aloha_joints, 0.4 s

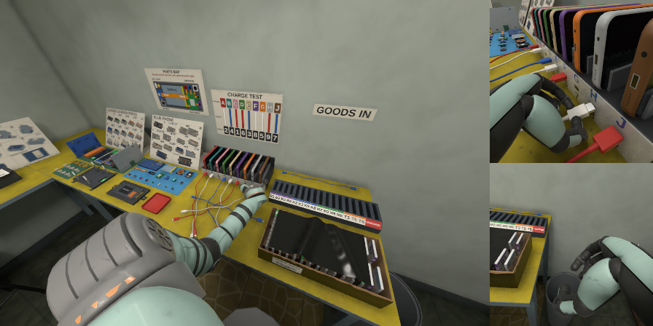R joints -6 63 6 128 88 -64 60, 381 -285 1014, 2 57 -82, 100 -3 0, 14, tips 14 21 91, 14 58 92, 6 37 62. L joints 19 13 9 73 -17 -74 144, 527 473 815, 64 17 -75, 24 -97 -2, 6, tips 15 -26 90, 16 -51 92, 6 -38 52. Torso joints 318. Base. Head 43 35. Camera 84 59 1461, 56 56 -61, 69 -73 -4
[0.334, 0.230, 0.166, 1.271, -0.304, -1.297, 2.511, 0.07, 0.015, -0.026, 0.090, 0.016, -0.051, 0.092, 0.006, -0.038, 0.052, -0.108, 1.092, 0.103, 2.240, 1.537, -1.112, 1.049, 0.17, 0.014, 0.021, 0.091, 0.014, 0.058, 0.092, 0.006, 0.037, 0.062, 0.318, 0.000, 0.000, 0.000, 0.758, 0.618]

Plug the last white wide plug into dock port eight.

[0.399, 0.197, 0.221, 1.222, -0.306, -1.406, 2.528, 0.00, 0.016, -0.034, 0.086, 0.017, -0.043, 0.088, 0.006, -0.038, 0.052, -0.106, 1.092, 0.102, 2.238, 1.537, -1.112, 1.048, 0.17, 0.014, 0.021, 0.091, 0.014, 0.058, 0.092, 0.006, 0.037, 0.062, 0.318, 0.000, 0.000, 0.000, 0.757, 0.618]
